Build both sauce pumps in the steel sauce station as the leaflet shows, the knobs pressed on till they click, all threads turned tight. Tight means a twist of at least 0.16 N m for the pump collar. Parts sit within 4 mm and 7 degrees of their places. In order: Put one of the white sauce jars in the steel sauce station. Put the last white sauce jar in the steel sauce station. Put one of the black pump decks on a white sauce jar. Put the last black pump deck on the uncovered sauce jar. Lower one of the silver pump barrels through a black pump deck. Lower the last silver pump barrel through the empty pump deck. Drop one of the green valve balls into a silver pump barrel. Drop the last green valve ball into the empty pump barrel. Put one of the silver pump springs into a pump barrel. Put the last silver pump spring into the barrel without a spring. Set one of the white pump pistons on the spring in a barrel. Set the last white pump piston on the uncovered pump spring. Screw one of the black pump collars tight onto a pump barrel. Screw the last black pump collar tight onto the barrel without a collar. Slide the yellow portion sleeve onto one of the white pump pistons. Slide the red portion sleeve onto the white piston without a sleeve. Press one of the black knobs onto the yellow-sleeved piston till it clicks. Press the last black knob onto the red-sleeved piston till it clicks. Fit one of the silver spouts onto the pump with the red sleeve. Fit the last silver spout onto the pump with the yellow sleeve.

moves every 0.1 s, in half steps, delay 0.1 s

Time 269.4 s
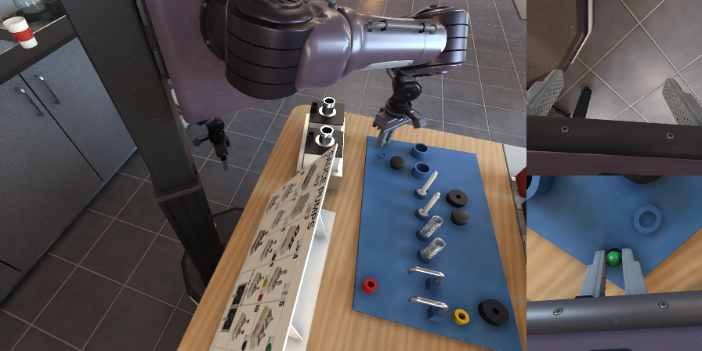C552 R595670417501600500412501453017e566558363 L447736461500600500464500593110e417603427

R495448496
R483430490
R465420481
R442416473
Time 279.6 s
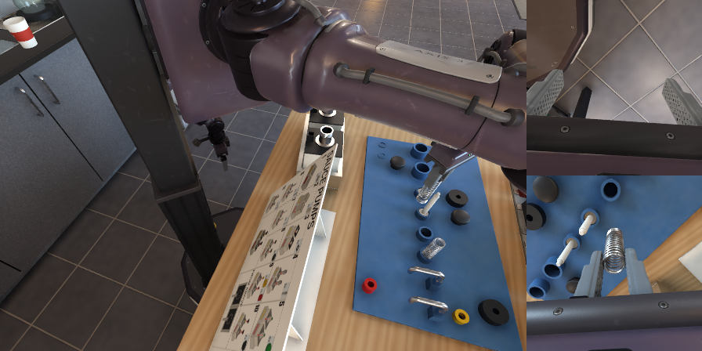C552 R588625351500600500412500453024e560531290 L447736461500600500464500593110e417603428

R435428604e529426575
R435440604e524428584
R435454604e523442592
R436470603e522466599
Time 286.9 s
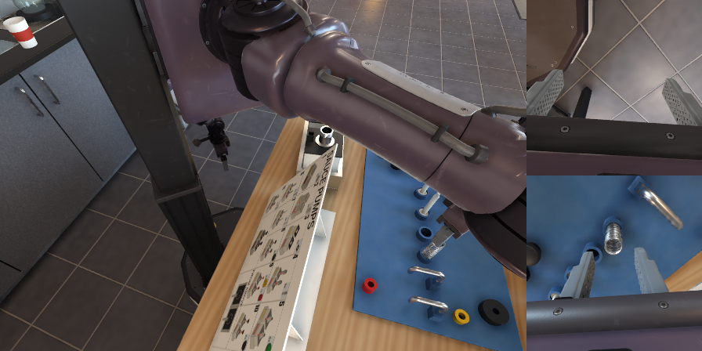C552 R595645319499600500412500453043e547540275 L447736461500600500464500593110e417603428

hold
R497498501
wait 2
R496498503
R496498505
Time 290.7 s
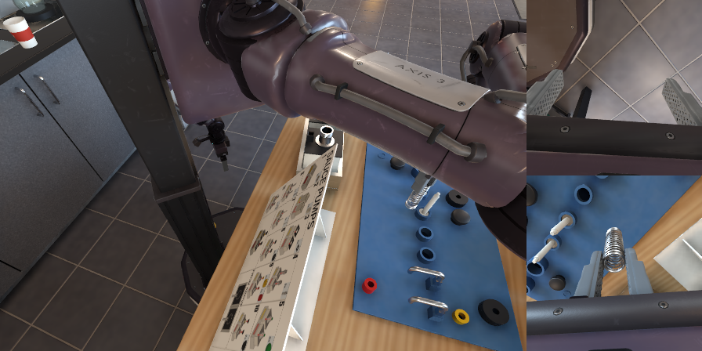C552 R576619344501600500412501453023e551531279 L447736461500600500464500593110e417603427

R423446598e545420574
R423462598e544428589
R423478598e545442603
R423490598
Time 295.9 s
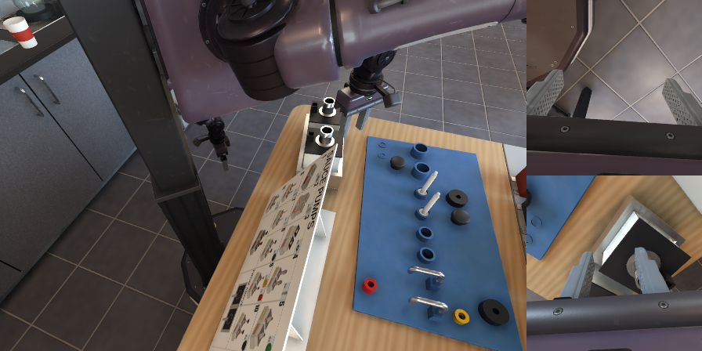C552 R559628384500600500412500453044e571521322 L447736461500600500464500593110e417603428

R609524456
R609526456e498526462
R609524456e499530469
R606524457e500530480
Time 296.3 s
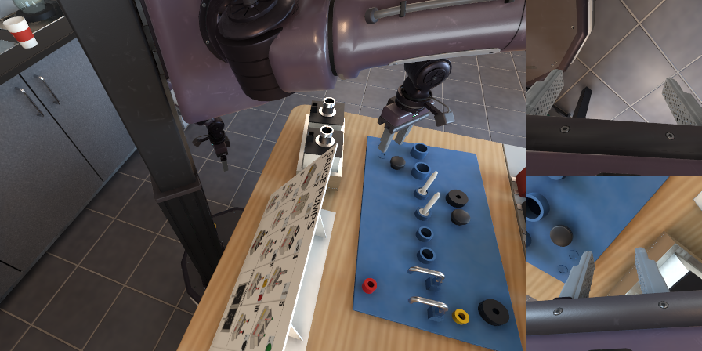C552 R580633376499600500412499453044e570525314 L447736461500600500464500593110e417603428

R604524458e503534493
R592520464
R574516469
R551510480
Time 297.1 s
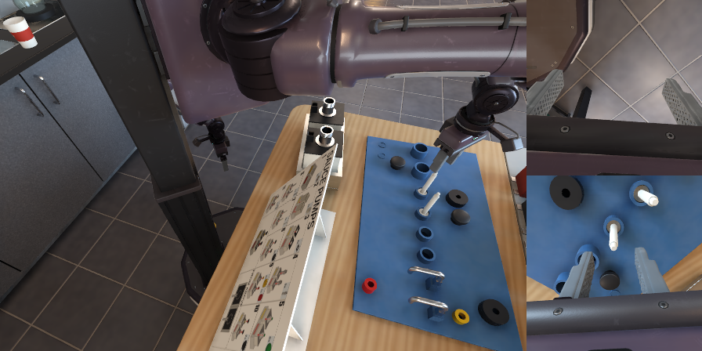C552 R608639366500600500412500453044e571532313 L447736461500600500464500593110e417603427

hold
hold
hold
R496498503
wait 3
R498512499500500500491
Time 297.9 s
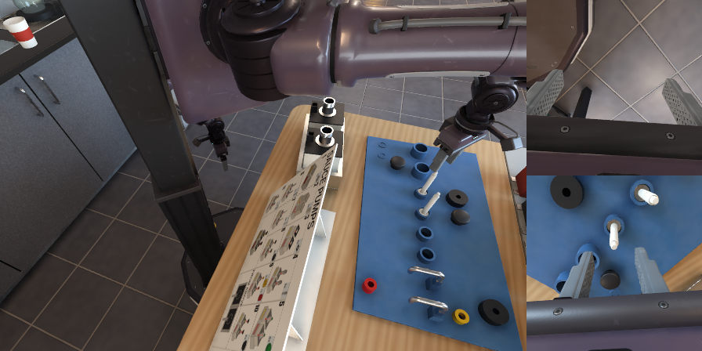C552 R608639366500600500412500453044e571532313 L447736461500600500464500593110e417603427

R498526499
R498538499
R499544502
R497542501
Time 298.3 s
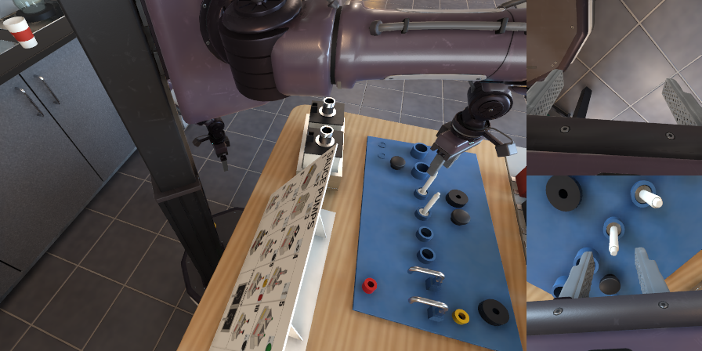C552 R608646366499600500412499453039e572537316 L447736461500600500464500593110e417603427

R498534499e503532504
R498526499
R498518499
R500508500
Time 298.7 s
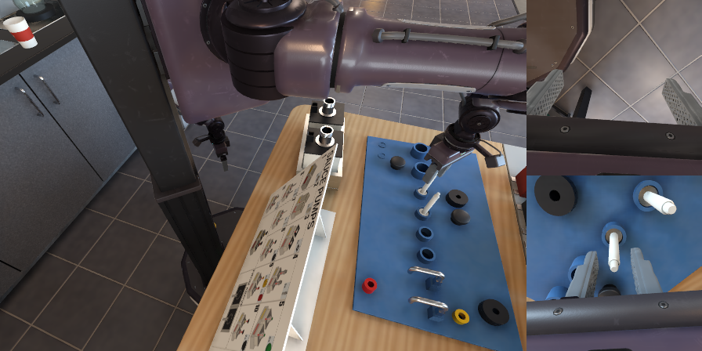C552 R608653366500600500412500453035e573542317 L447736461500600500464500593110e417603427

hold
hold
hold
R497498501500500500473
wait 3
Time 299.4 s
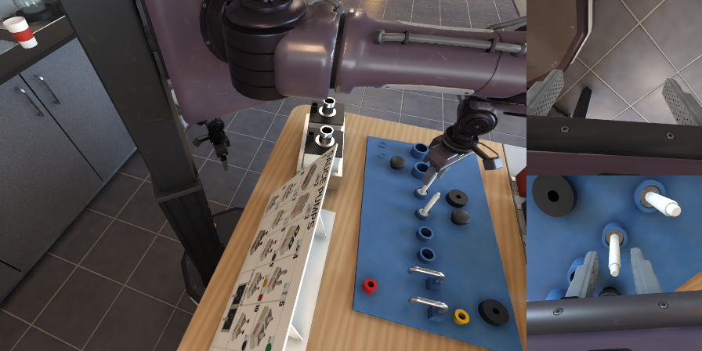C552 R608654366500600500412500453035e573542317 L447736461500600500464500593110e417603427

hold
hold
R498498499
hold
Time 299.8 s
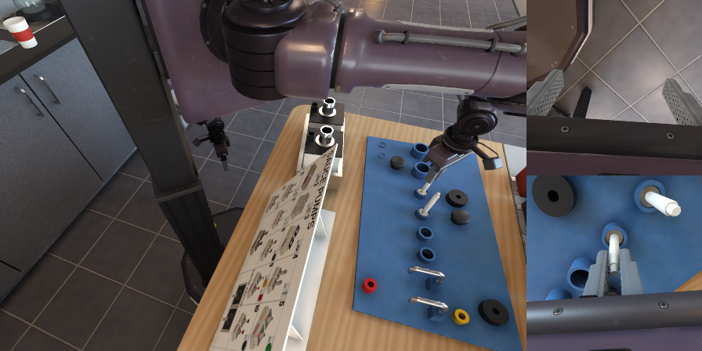C552 R608654366500600500412500453011e573542317 L447736461500600500464500593110e417603427

R498494499
R498486499501500498497
R498472499
R498456499
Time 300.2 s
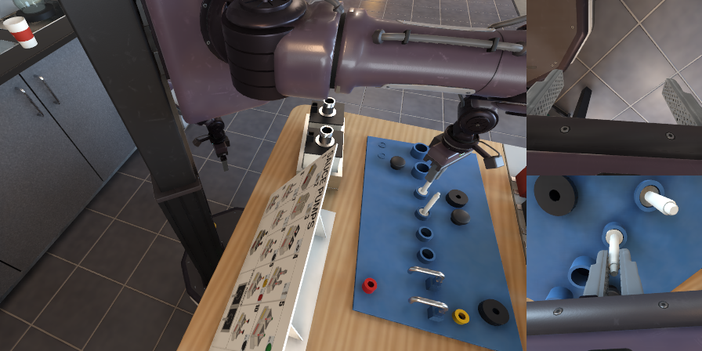C552 R608651366500600500412500453011e572541315 L447736461500600500464500593110e417603427

R489438508
R478424518
R460418534
R440416553
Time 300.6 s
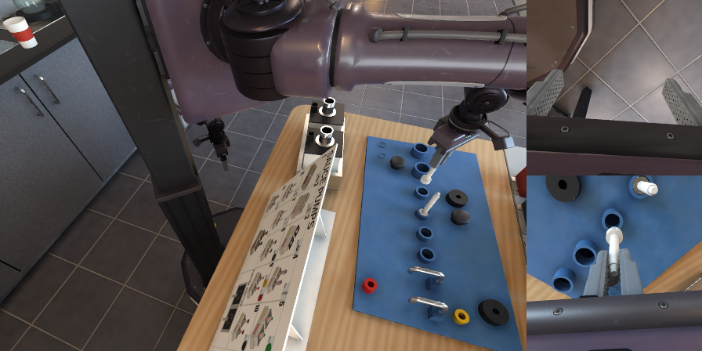C552 R604636370501600501412501453011e571534312 L447736461500600500464500593110e417603427

R423416570e501460522
R411416582e502454538
R405420586e500444555
R401426588e496438569
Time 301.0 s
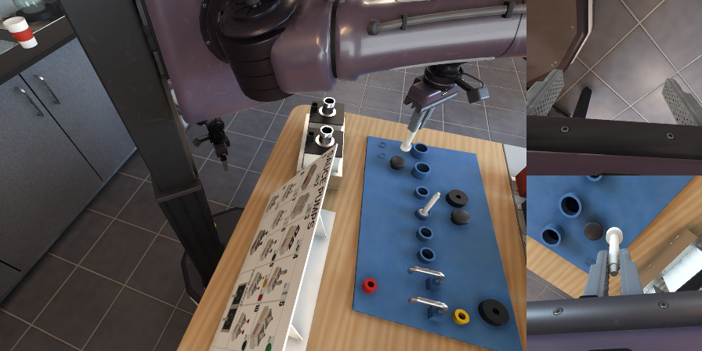C552 R585618387501600500412501453011e571523319 L447736461500600500464500593110e417603428

R402440586e493442576
R403458585e493462581
R403474585e495484586
R405490586e489486594
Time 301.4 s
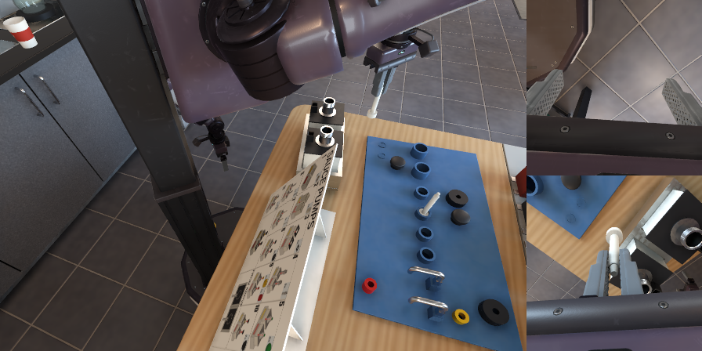C552 R567608403501600500412501453011e569515332 L447736461500600500464500593110e417603428

R412498578e479478592
R425498566e478488580
R441498550e485500559
R461500530
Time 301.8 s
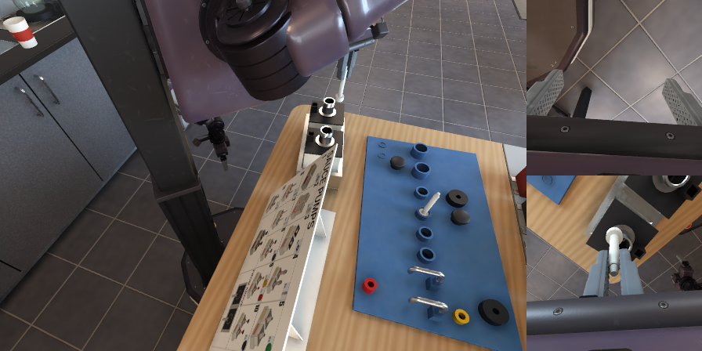C552 R547608421501600500412500453011e565512354 L447736461500600500464500593110e417603427

R481500513
R492498503
hold
hold
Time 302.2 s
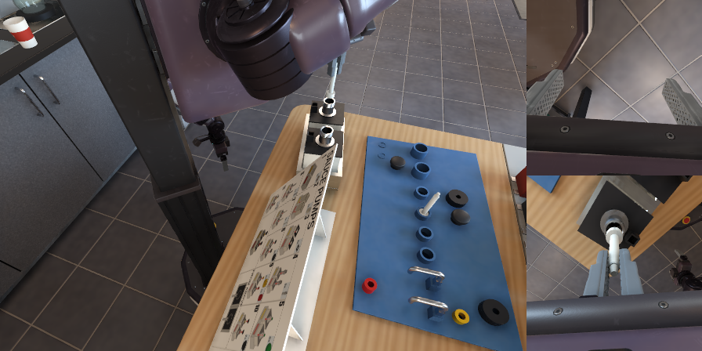C552 R544608423500600500412500453011e564512356 L447736461500600500464500593110e417603428

hold
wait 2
R501500494
hold
hold
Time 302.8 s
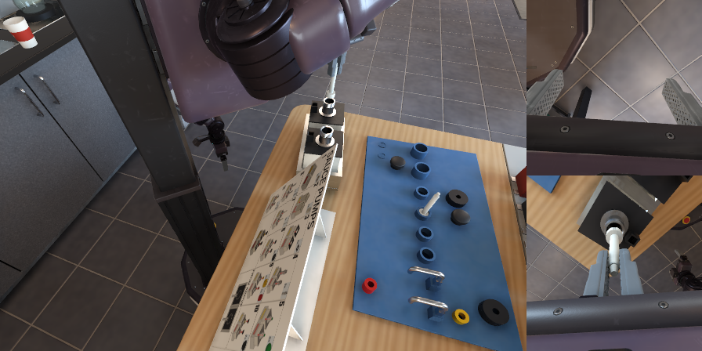C552 R545608422500600500412500453011e564512356 L447736461500600500464500593110e417603428

R499498497
hold
R499500497
R498510499
R498520499
R496522498
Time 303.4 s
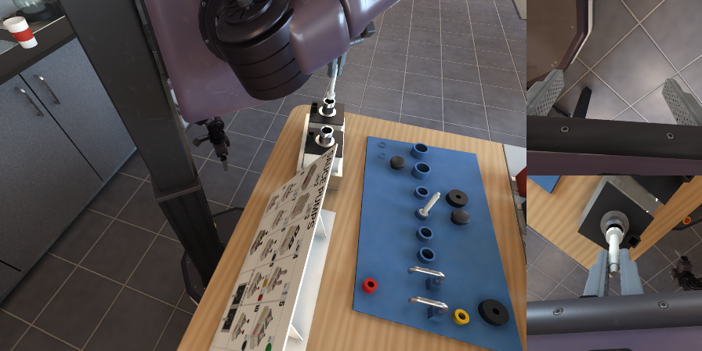C552 R545610423500600500412500453011e564513357 L447736461500600500464500593110e417603428

R497522496
R499526497
R499532497
R499534497
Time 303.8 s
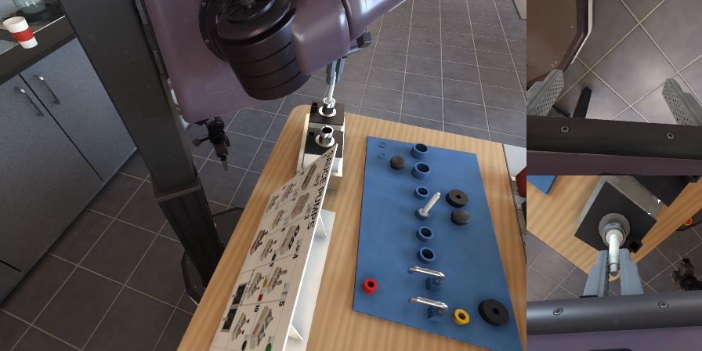C552 R545616423500600500412500453011e565517358 L447736461500600500464500593110e417603428

R499534497
R499528497
R499518497
R499510497
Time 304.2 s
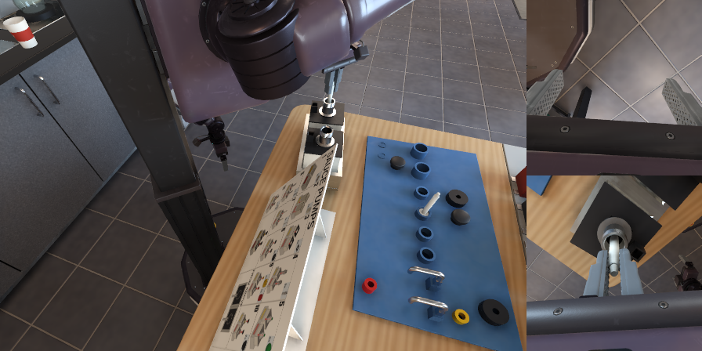C552 R545623423500600500412500453011e566521360 L447736461500600500464500593110e417603428

R499502497
hold
hold
R499500497500500500525
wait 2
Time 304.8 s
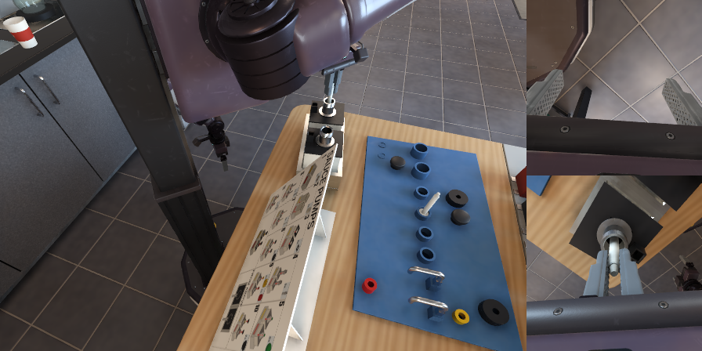C552 R545623423500600500412500453011e566521360 L447736461500600500464500593110e417603428

hold
hold
hold
R499492497
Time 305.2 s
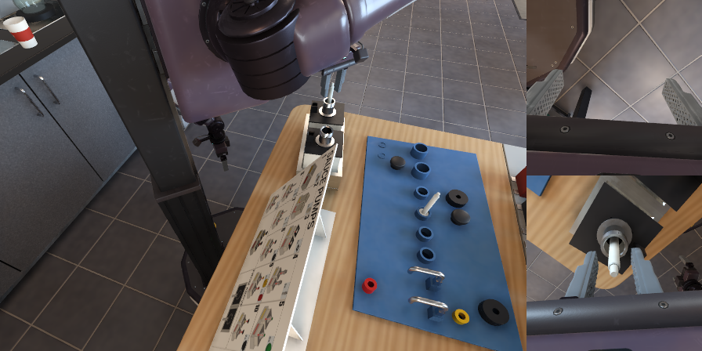C552 R545623423500600500412500453036e566521360 L447736461500600500464500593110e417603428

R499482497e497488496
R499468497e494476493
R497450496e494470489
R500446496e493470486
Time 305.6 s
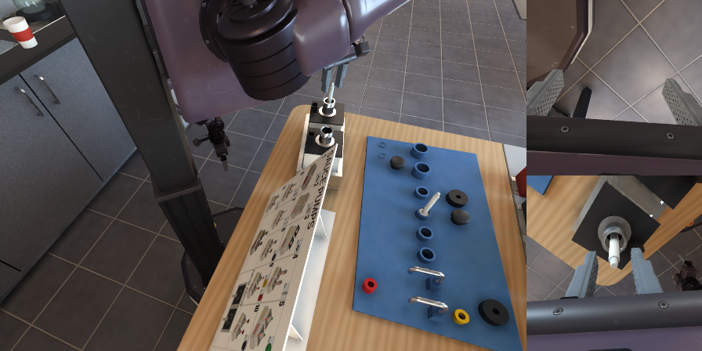C552 R545616423500600500412501453036e565516358 L447736461500600500464500593110e417603428

R501456494
R507474486
R520490472
R536506451
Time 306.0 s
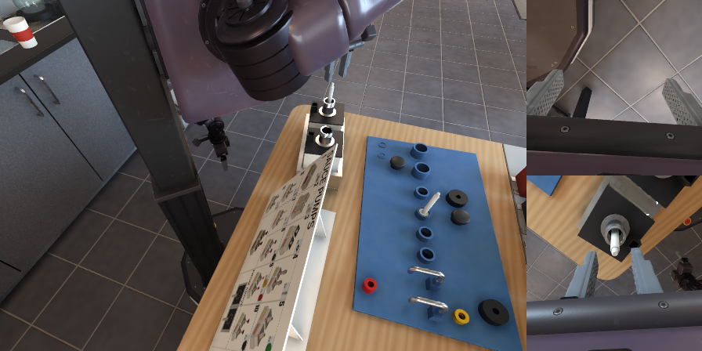C552 R546610421501600500412501453036e565513355 L447736461500600500464500593110e417603427

R550518431
R561526416e517508422
R568534408e513510416
R568538406e509514416
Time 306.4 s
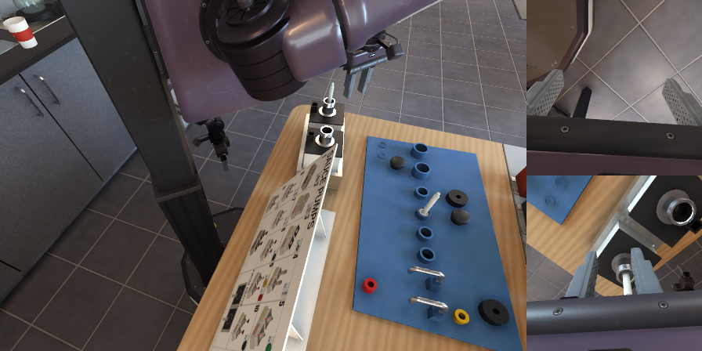C552 R560616403500600500412500453036e569515337 L447736461500600500464500593110e417603427

R569540404e503518418
R571540405e499518422
R571538405
R571538405e494534424
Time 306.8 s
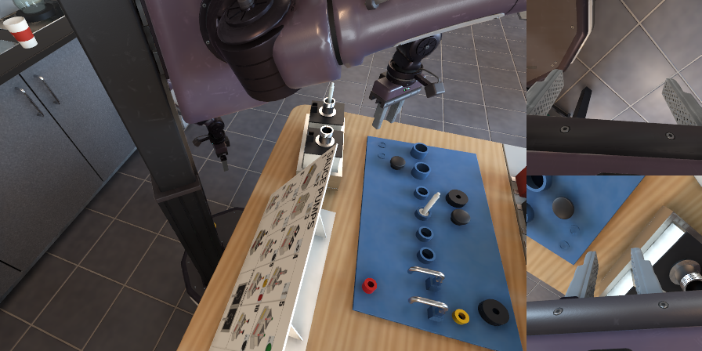C552 R577625383500600500412500453036e569519318 L447736461500600500464500593110e417603428

R570540407e492550423
R570540407e489552433
R570538407e485550438
R563536413e485542451
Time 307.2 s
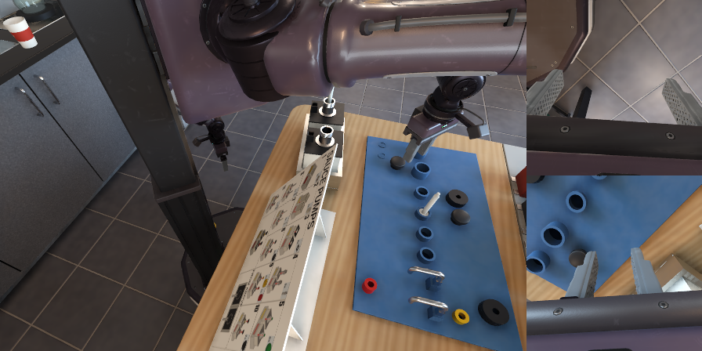C552 R593634363500600500412500453036e567530303 L447736461500600500464500593110e417603427

R553532425e488526468
R541522446
R525512465
R512506484
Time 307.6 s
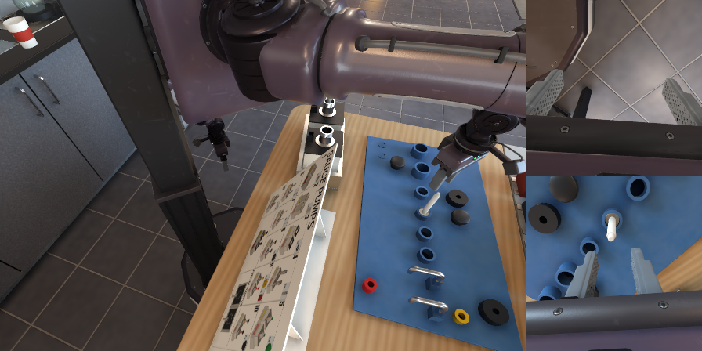C552 R603639350500600500412500453036e565534297 L447736461500600500464500593110e417603428

R503500495
R498498499
hold
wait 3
R497498505
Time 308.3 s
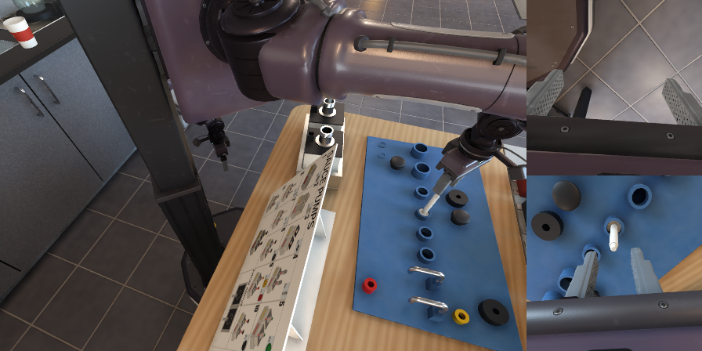C552 R603640349500600500412500453036e565534297 L447736461500600500464500593110e417603428

hold
hold
hold
R498510499
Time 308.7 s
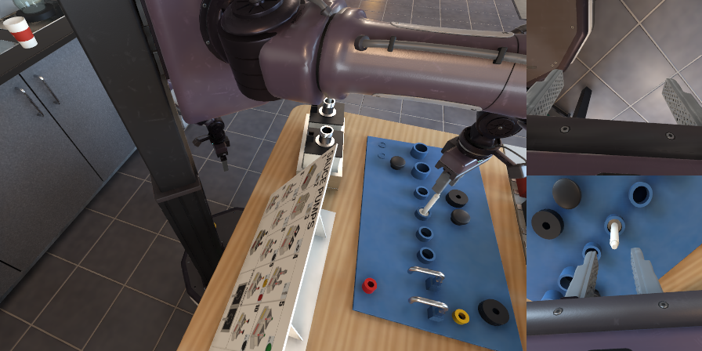C552 R603640350500600500412500453036e565534297 L447736461500600500464500593110e417603428

R498524499
R497536501
R499542502500500500500
R500540500
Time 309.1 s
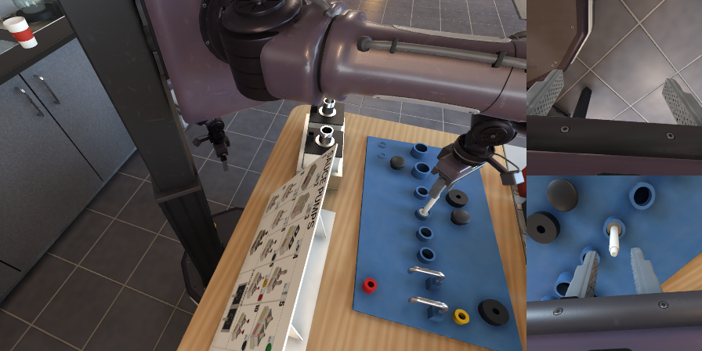C552 R603647350500600500412500453036e567537300 L447736461500600500464500593110e417603428

R497534501
R496526498
R497516501
R497508501
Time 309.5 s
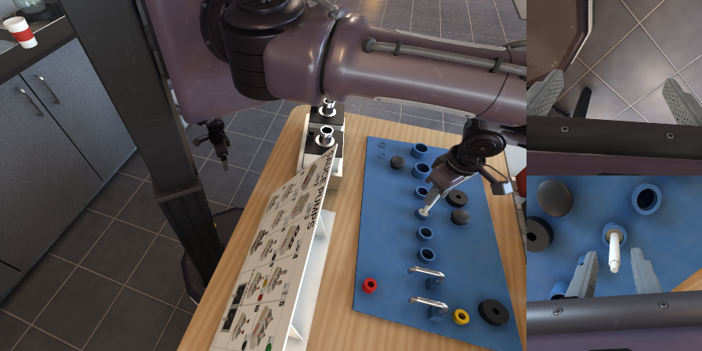C552 R603654350500600500412500453036e567540301 L447736461500600500464500593110e417603428

hold
hold
hold
R498498499500500500472
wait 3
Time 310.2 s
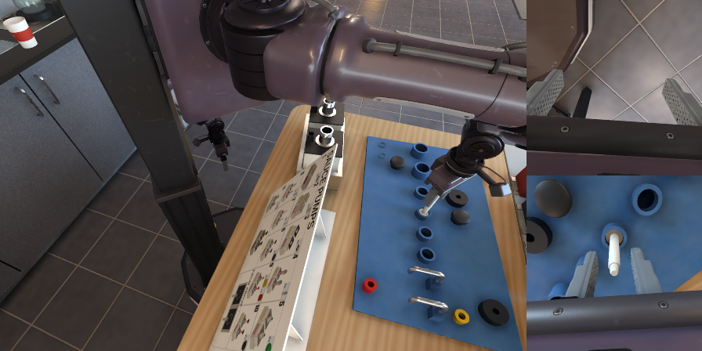C552 R603654350500600500412500453031e568541301 L447736461500600500464500593110e417603428

hold
hold
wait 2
R497494501
R497486501
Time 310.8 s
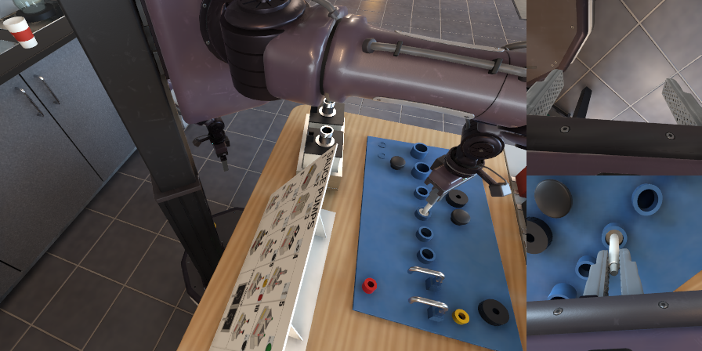C552 R603654349500600500412500453011e568541301 L447736461500600500464500593110e417603428

R499472502
R497454501
R489438504
R479424512
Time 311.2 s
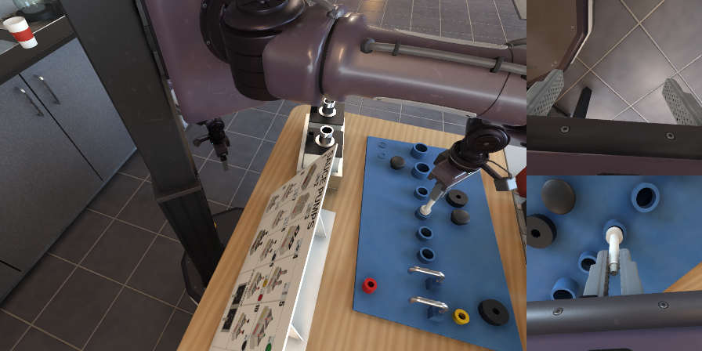C552 R603648350500600500412500453011e567538300 L447736461500600500464500593110e417603428

R461418526
R439416540
R421414551e494464499
R408414560e499458513
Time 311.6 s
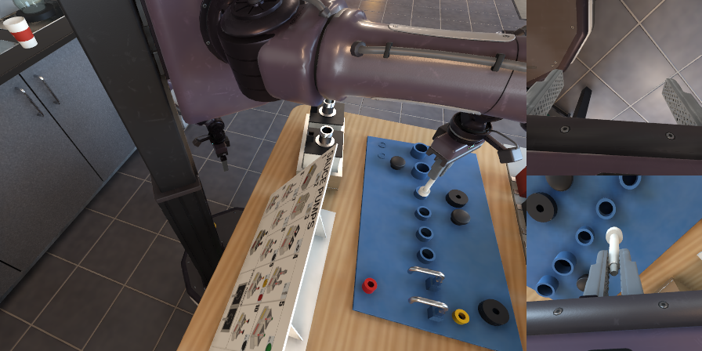C552 R593629356500600500412501453011e563530295 L447736461500600500464500593110e417603428

R400420566e503452526
R400428568e506446538
R400442568e507436552
R398458567e510446562
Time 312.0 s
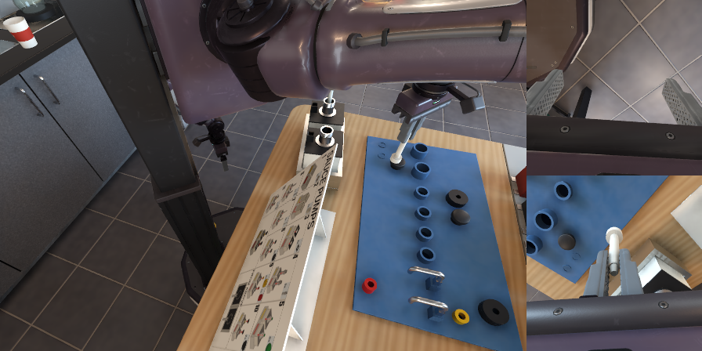C552 R572612370501600500412501453011e564518303 L447736461500600500464500593110e417603428

R398474567e515466571
R399490565e519482582
R406498560e516486583
R420500553
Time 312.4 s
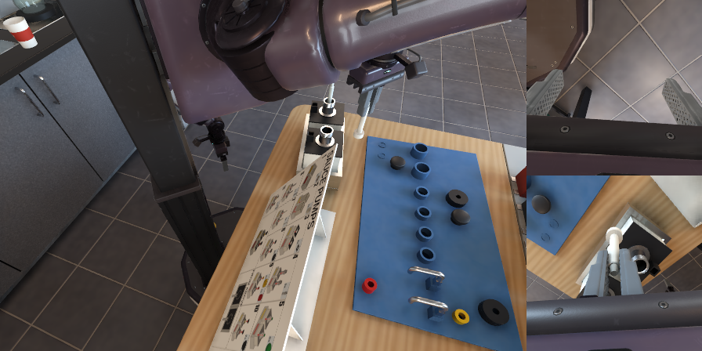C552 R550607384501600500412500453011e567512320 L447736461500600500464500593110e417603428

R439500540
R458500524
R477500511
hold
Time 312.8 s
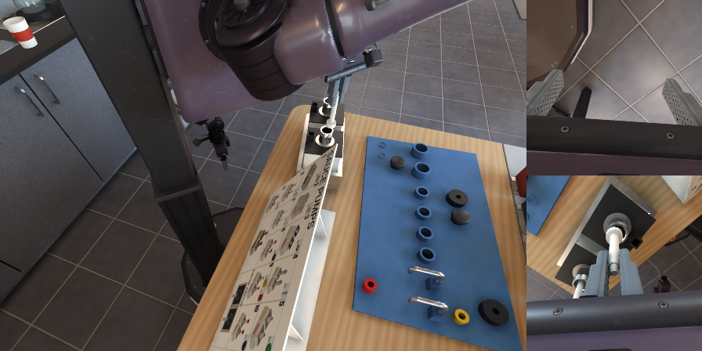C552 R539607392500600500412500453011e568511330 L447736461500600500464500593110e417603428

hold
hold
hold
hold
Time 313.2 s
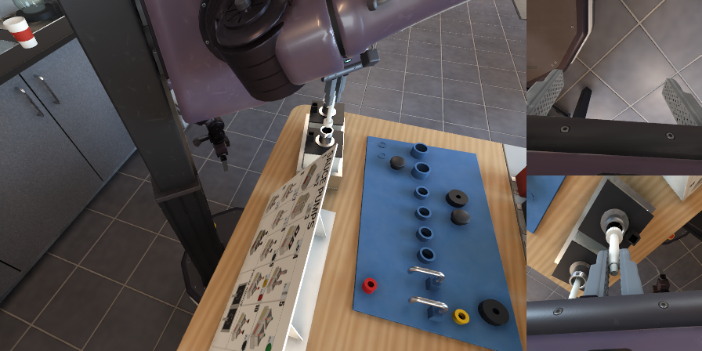C552 R538607392500600500412500453011e568511330 L447736461500600500464500593110e417603428

hold
R500500496
hold
hold
hold
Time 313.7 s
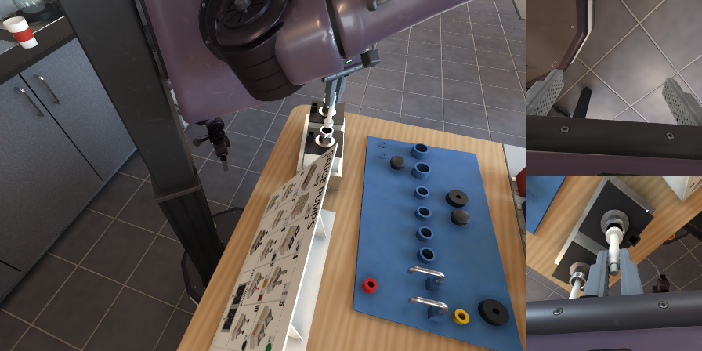C552 R539608392500600500412500453011e568511330 L447736461500600500464500593110e417603428

R497510496
R497520496
R499524497
R499522497
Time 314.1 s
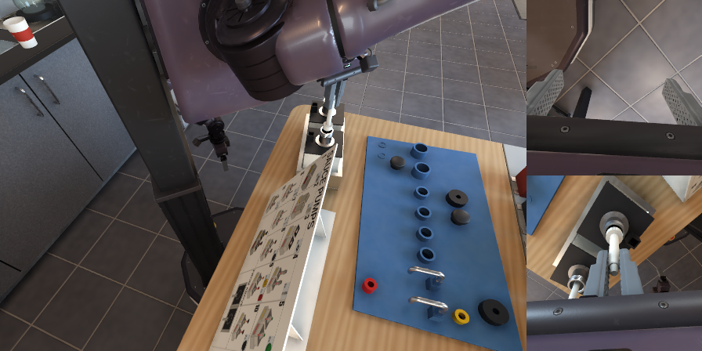C552 R538611391500600500412500453011e569514331 L447736461500600500464500593110e417603428

R498526499
R498530499
R498534499
R499536497
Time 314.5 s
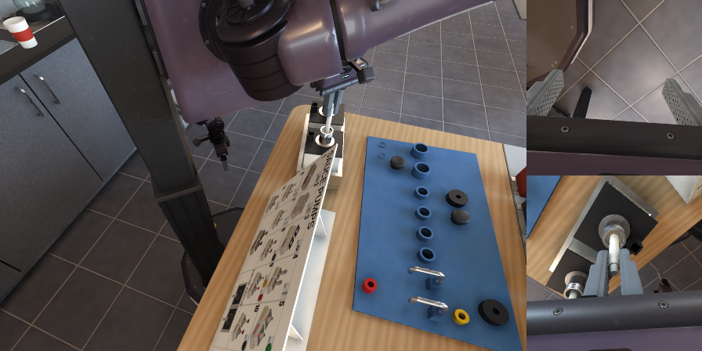C552 R538617391500600500412500453011e570517332 L447736461500600500464500593110e417603428

R499528497
R497518496
R498508499
R498502499
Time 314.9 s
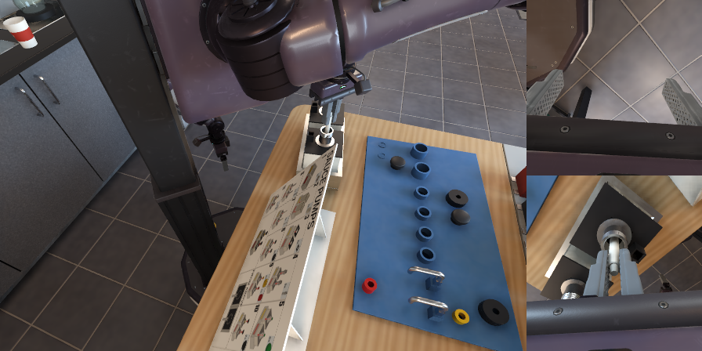C552 R538623391500600500412500453011e571521334 L447736461500600500464500593110e417603428

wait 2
R499500497500500500540
R499500497500500500540e499496502
R498500499500500500540e499494502
R498500499500500500540
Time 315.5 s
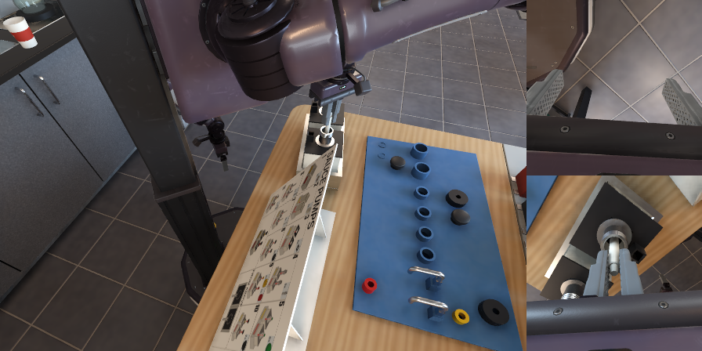C552 R538623391500600500412500453011e571520334 L447736461500600500464500593110e417603428

R498500499500500500540
R499500497500500500540
R499498497500500500534
hold
